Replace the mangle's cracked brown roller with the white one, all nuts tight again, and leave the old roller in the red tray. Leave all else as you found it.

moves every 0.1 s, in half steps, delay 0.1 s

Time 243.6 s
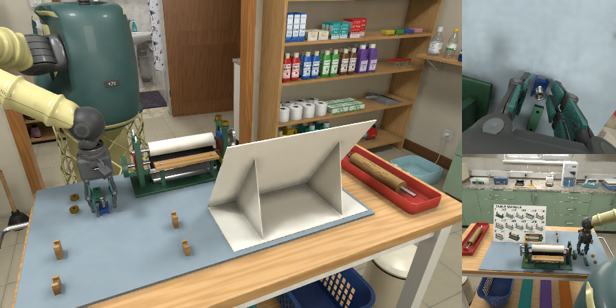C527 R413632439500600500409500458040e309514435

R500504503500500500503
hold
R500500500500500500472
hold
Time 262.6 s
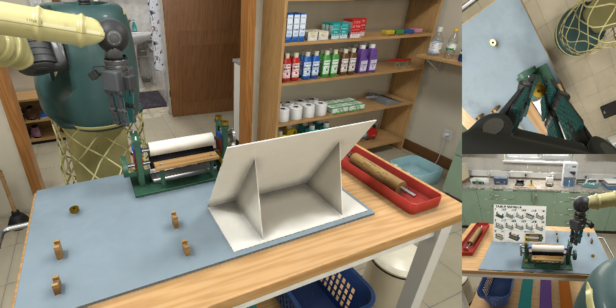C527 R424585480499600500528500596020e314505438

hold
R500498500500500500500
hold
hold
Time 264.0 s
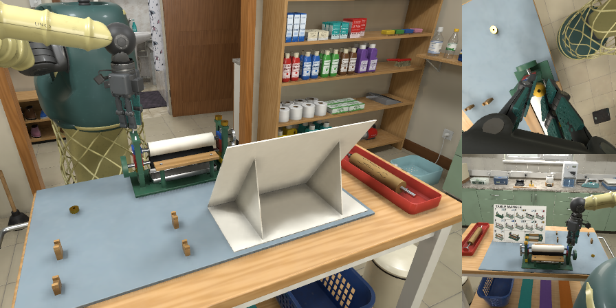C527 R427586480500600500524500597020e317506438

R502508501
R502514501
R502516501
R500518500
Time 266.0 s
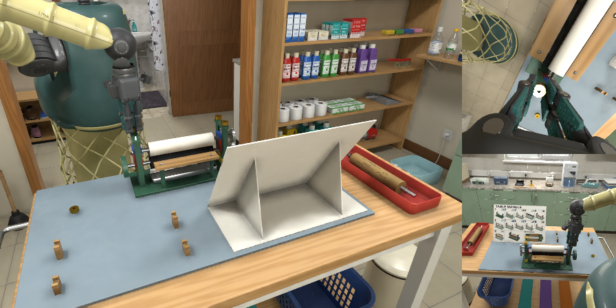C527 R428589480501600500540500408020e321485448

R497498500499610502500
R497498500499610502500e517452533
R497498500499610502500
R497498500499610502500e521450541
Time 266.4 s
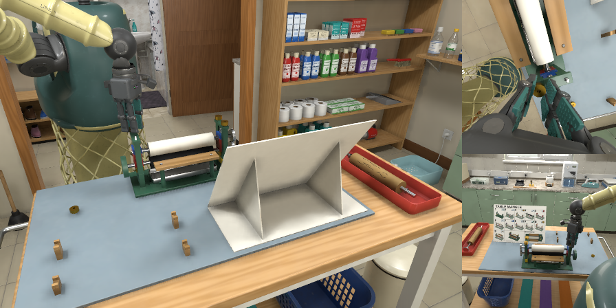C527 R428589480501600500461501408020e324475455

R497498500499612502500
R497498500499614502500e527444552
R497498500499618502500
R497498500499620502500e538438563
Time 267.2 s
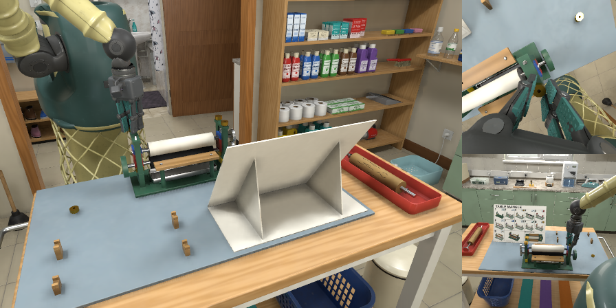C527 R428590480501600501416501554020e338451481

R496498499497580503513e539466562
R496498499499530502500
R498498499500464500500
R500500500502410501500e465536439
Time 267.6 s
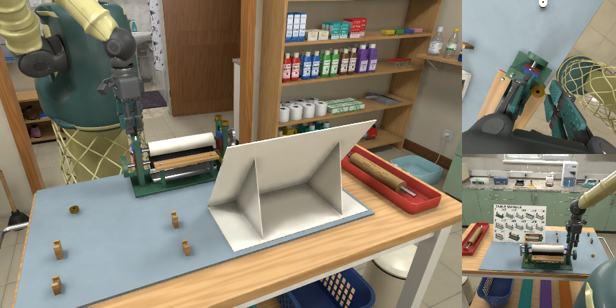C527 R427589480501600500431500572033e341448487

R502502501502386501500e455552420
R503502500500382500500e455558420
R500500500500380500500e457560424
R500500500500378500500e460562430
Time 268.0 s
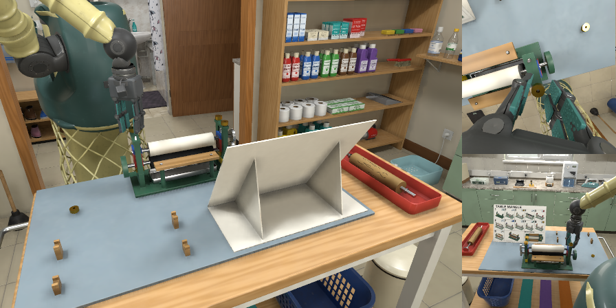C527 R428589480500600500400500493033e332460470

R502500501500382500500e466560438
R502500501500384500500
R502500501502386501500e473556451
R500500503502388501500
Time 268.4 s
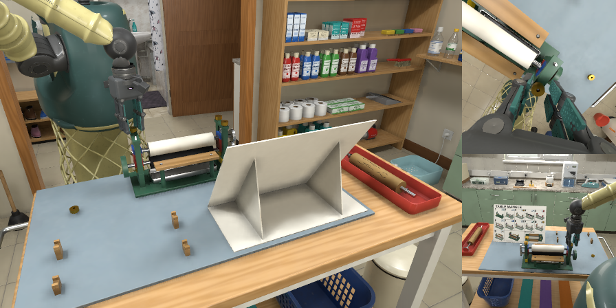C527 R428589480500600500441499419033e326472458

R500502500503392500500e479552459
R502500501501392498500e482552462
R502502501500390500500
R500500500500390500500e488544471
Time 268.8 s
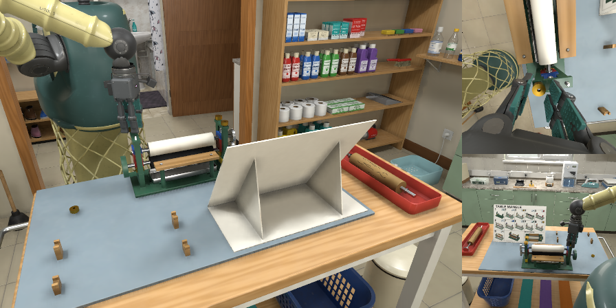C527 R428589480500600500508500400033e323481451

R502500501502392501500e488546471
R500500500500392500500
R500502500500390500500e491540477
R500500503500392500500
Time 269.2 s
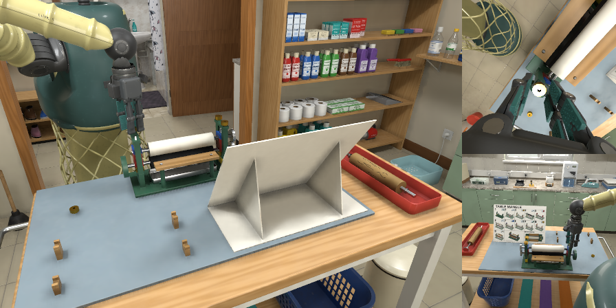C527 R428589480500600500578500437033e320490446

R502500501502394501500e494540479
R502500501502396501500
R500500500501396498500e492534485
R500498503501394498500
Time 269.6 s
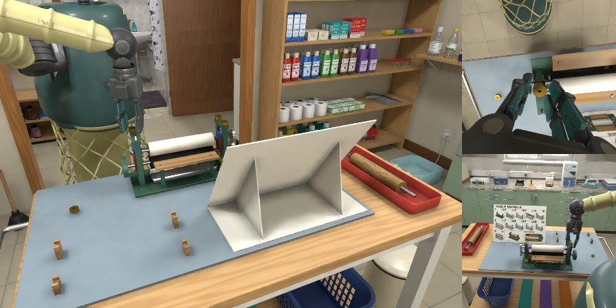C527 R428589480500600500599500511033e319498441

R500500503500396500500e496530486
R502500501500406500500
R501502498502444501500
R500500500500480500500
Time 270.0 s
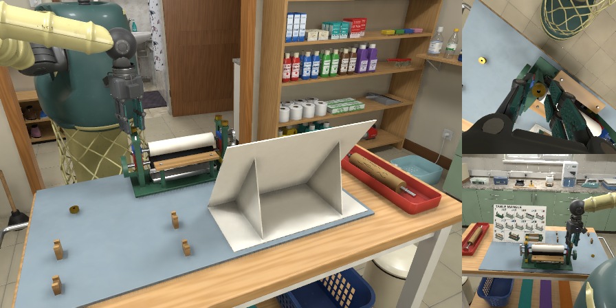C527 R428589480500600500567500574033e318504439

hold
hold
R500500500500498500485
R500500500500502500500
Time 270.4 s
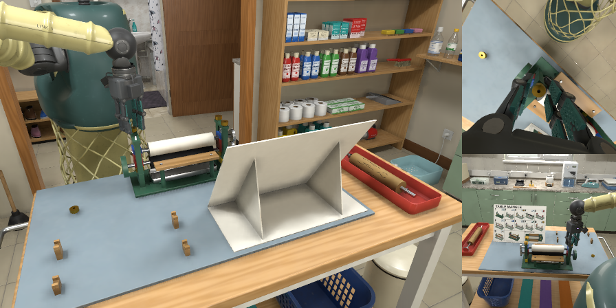C527 R428589480500600500566500575033e318504439

R500500500500538500500e503496503
R500500500499580502500
R500500500499600502500e504474511
R500500500500604500497
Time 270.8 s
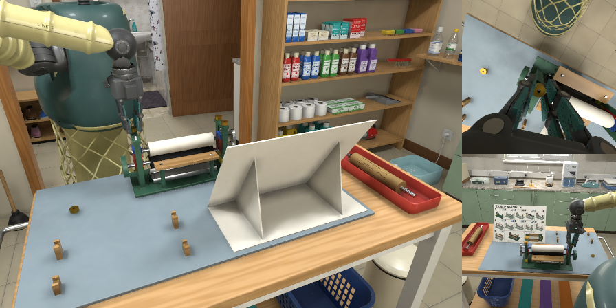C527 R428589480500600500589500546020e319502439

R499500502500606500500e504470514
R499500502499604502500
R499500502499606502500e507466516
R499500502499606502500
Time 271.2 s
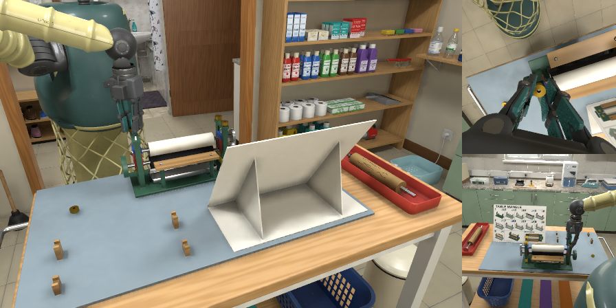C527 R428589480500600500595500470020e319495442

R497500500499608502500e507464519
R497500500499610502500
R497500500499610502500e509456526
R497500500499610502500e511456527
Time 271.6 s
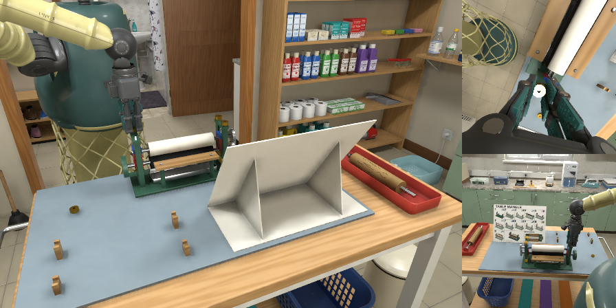C527 R428589480500600500535500406020e321486448

R497500500499610502500e514456530
R497500500499610502500
R497500500499610502500e519450537
R497500500499610502500e520450538
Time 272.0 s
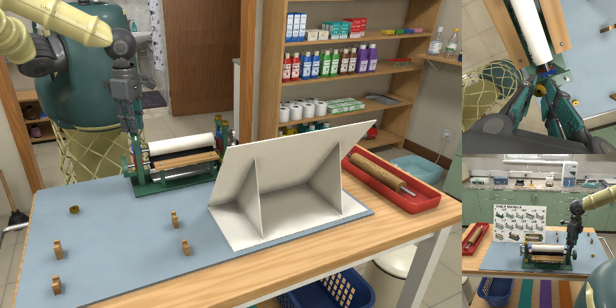C527 R428589480501600500465501406020e323478453

R497500500499612502500e525446545
R497498500499614502500e530442551
R497498500499618502500e532440558
R497498500497620503500
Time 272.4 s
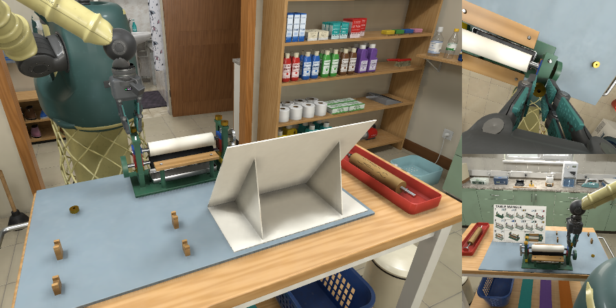C527 R428590480501600501407501463020e328467462

R497498500497622503500e543436573
R497498500499620502500
R496498499499620502500e550442581
R496498499499606502513
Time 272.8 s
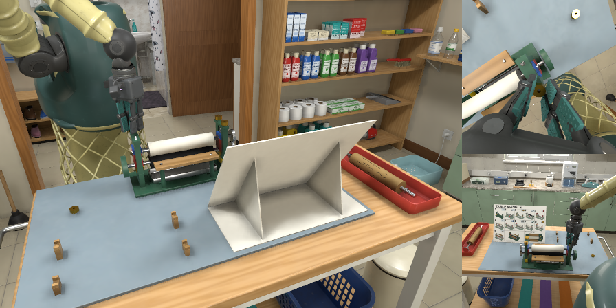C527 R428590480501600501419500559020e338452481

R496498499497566503500
R497498500499510502500e508494512
R500500500500446500500e475524461
R501502498500400500500e457546430
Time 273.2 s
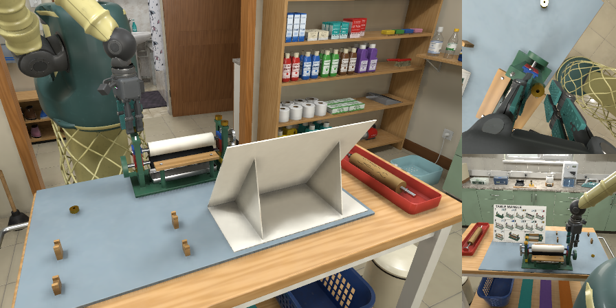C527 R428589480500600500433500575033e342448487

R501502498500382500500e453556419
R502500501500380500500e453560422
R502500501500380500500
R500500500502380501500e465562436
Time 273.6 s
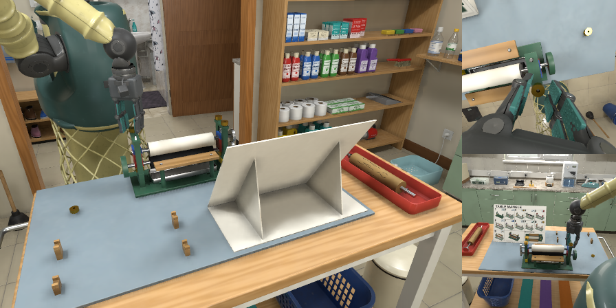C527 R428589480500600500401500487033e331462468

R500500500502382501500e468564439
R500502500500386500500
R502502501501388498500e476554454
R502498504502388501500e478556455
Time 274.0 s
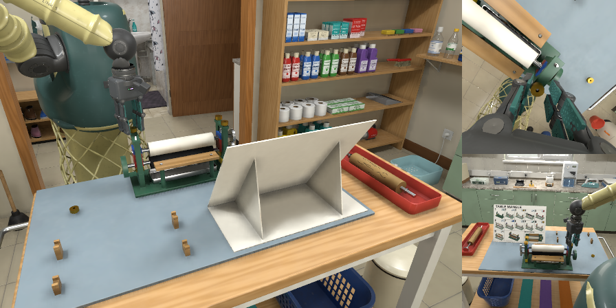C527 R427590480500600499437500422033e326471459

R502500501502390501500
R500502500500390500500e486546467
R500500503500392500500
R500500503500390500500e488544471
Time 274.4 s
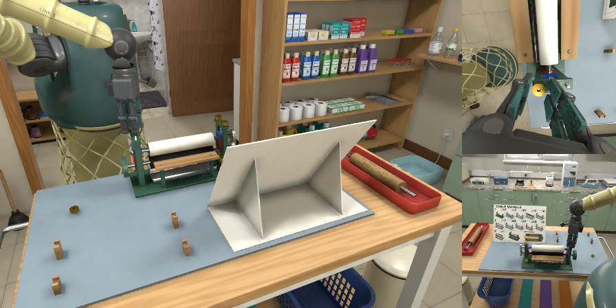C527 R428589480500600500514500401033e322482450

R502500501503390500500
R500502500502390501500e489544475
R501500498500392500500
R502500501500394500500e493538481
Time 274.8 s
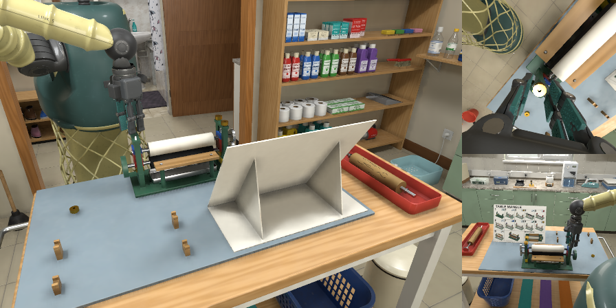C527 R428590480500600500587500451033e320493444

R500500503500396500500
R502500501500396500500e494536482
R500500500502396501500
R500500500502396501500e496532486
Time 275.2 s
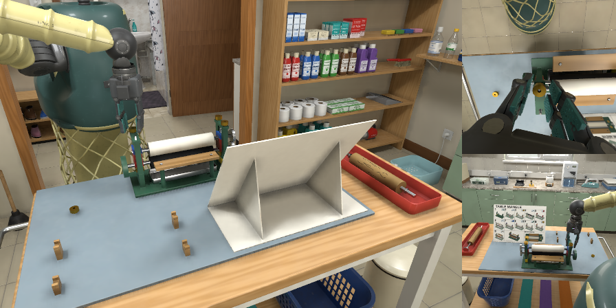C527 R428589480500600500596500526033e319500440

R502500501500396500500
R502500501501416498500
R500500500500456500500
Re498508496
